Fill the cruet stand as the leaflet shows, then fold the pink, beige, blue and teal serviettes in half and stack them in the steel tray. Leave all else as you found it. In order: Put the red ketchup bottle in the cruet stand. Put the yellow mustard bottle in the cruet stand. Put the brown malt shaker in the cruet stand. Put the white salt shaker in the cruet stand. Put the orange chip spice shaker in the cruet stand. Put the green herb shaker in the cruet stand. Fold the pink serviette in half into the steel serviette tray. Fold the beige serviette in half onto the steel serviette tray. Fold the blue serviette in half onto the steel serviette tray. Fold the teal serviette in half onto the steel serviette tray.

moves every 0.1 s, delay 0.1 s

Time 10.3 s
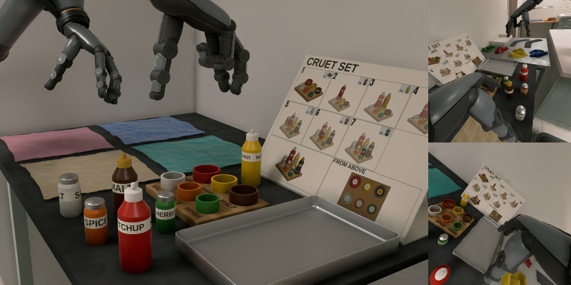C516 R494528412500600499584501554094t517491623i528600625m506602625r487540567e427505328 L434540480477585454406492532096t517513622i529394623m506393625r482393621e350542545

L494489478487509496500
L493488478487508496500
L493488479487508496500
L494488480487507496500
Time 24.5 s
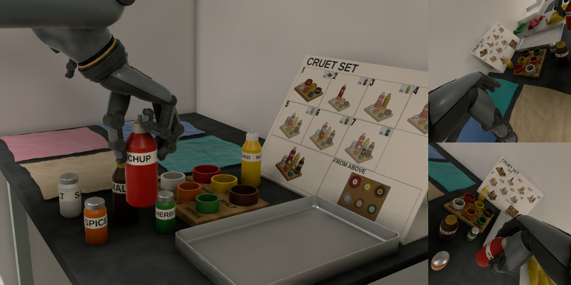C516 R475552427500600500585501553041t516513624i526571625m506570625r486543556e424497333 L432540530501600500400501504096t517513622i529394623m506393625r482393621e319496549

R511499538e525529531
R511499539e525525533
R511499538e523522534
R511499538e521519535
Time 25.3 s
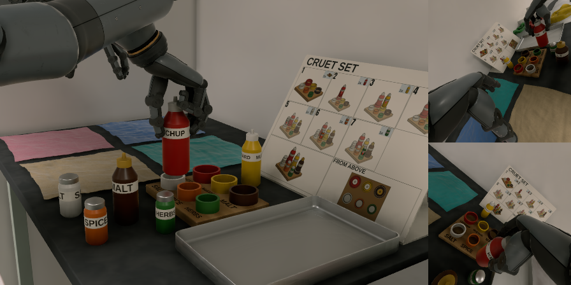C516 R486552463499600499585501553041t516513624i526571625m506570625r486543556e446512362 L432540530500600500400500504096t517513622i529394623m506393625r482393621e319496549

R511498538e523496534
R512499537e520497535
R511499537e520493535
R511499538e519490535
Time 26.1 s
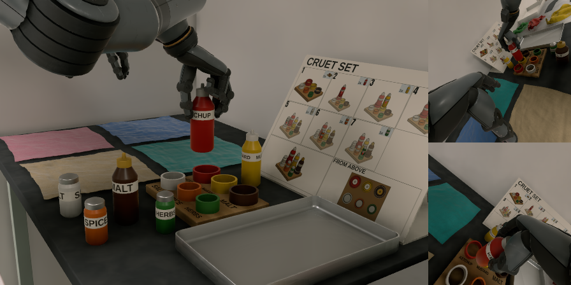C516 R495552494499600499584501554041t517513624i526571625m506570625r486543556e463504393 L432540530501600500400500504096t517513622i529394623m506393625r482393621e319496549

R505519514e502497515
R502522505e502497507
R501518500e502497503
R500512499
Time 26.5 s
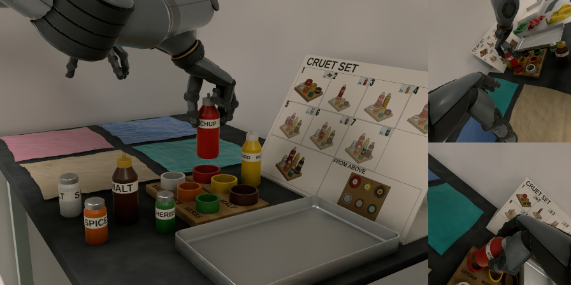C516 R497561500499600499584501554041t516513624i526571625m506570625r486543556e464503398 L432540530501600500400501504096t517513622i529394623m506393625r482393621e319496549

R499507500
hold
hold
hold
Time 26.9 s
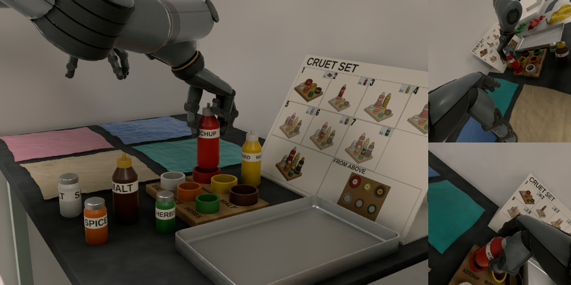C516 R497564500499600500584501554041t516513624i526571625m506570625r486543556e463503398 L432540530501600500400501504096t517513622i529394623m506393625r482393621e319496549

hold
R499501499
R498503499
R498506499
R499508499
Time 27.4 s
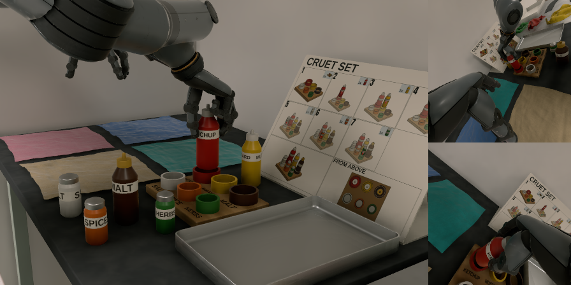C516 R496565499500600500584500554041t516513624i526571625m506570625r486543556e463504397 L432540530501600500400500504096t517513622i529394623m506393625r482393621e319496549

R500510499500500499500
R500509500
R499508500
R499508500
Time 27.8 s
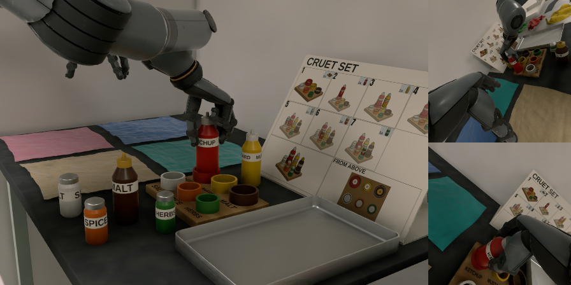C516 R496569499500600500584500554041t516513624i526571625m506570625r486543556e462505398 L432540530501600500400500504096t517513622i529394623m506393625r482393621e319496549

R500506500
R500504500
hold
hold
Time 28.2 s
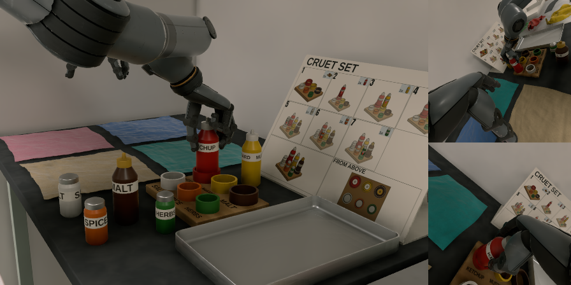C516 R496571499500600500584500554041t516514624i526571625m506570625r486543556e462505398 L432540530501600500400501504096t517513622i529394623m506393625r482393621e319496549

hold
Rt501507499i500497499m500497499
Rt500501500i500500501m500499500
Rt500499500i500501500m500501500
Rt500498500i500502500m500502500
Rt500498500m500502500
Rt500497500i500503500m500503500
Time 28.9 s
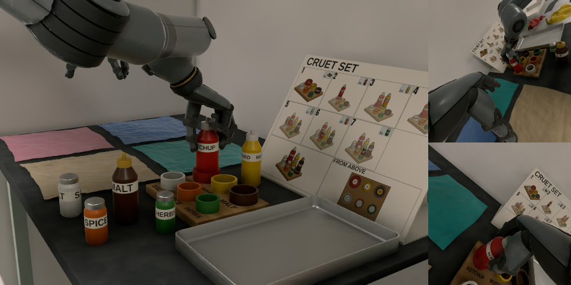C516 R496572499500600500584500554045t516511623i526573625m506572625r486543556e462505398 L432540530501600500400501504096t517513622i529394623m506393625r482393621e319496549

Rt500493500i501510500m500512500r500499504
R500500500t500492500i501513500m500514500r500497506
Rt500496500r500497507
Rt501500500r500499505
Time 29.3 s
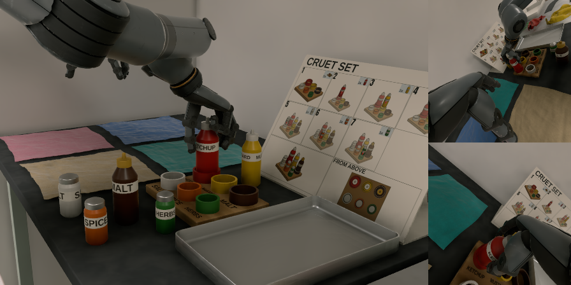C516 R496572499500600500584500554065t516504624i527585625m506586625r487540562e462506398 L432540530501600500400501504096t517513622i529394623m506393625r482393621e319496549

Ri500502500r500500504
Rt500502500
Rt500501500r500500502
hold
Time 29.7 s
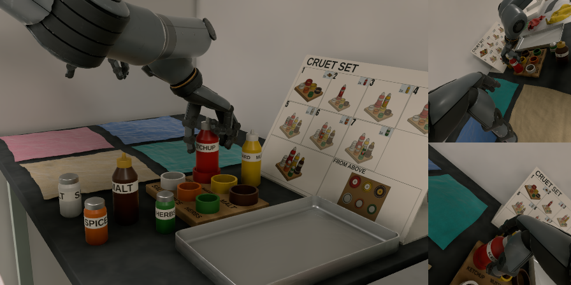C516 R496572499500600500584500554065t517506624i527587625m506587625r487540566e462506398 L432540530501600500400501504096t517513622i529394623m506393625r482393621e319496549

hold
R500493500
R499485500
R499477499
R499471499
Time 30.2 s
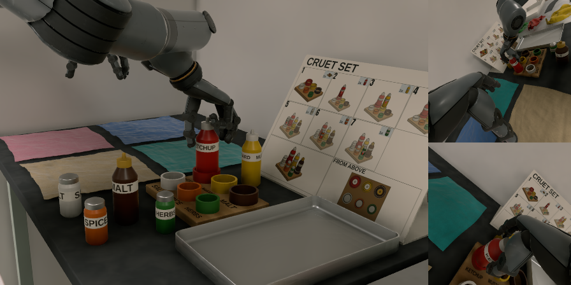C516 R496565499501600500584499554065t517506624i527587625m506587625r487540566e463504397 L432540530501600500400501504096t517513622i529394623m506393625r482393621e319496549

R499467499e506492496
R499467500e505492497
R503470500e506491499
R509474502
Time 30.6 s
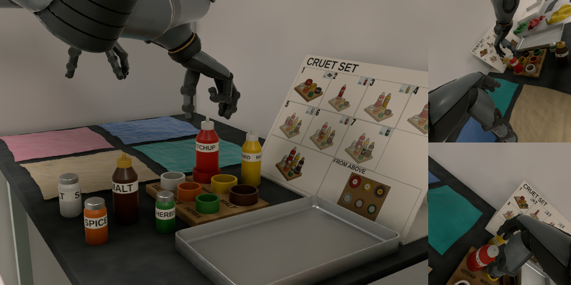C516 R496552499501600500584499554065t517506624i527587625m506587625r487540566e466500396 L432540530501600500400501504096t517513622i529394623m506393625r482393621e319496549

R517484503
R525492504
R530497505
R533498506
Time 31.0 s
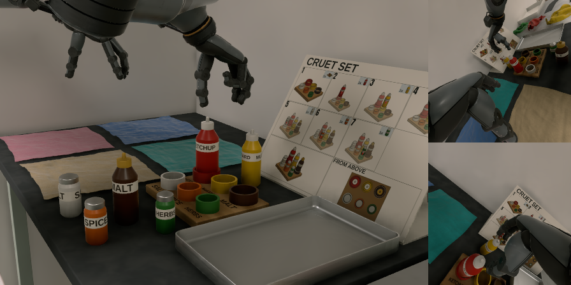C516 R506548501500600499584500554065t517506624i527587625m506587625r487540566e468496399 L432540530501600500400501504096t517513622i529394623m506393625r482393621e319496549

R531502506
R528506505
R520514503
R512521501t500501500
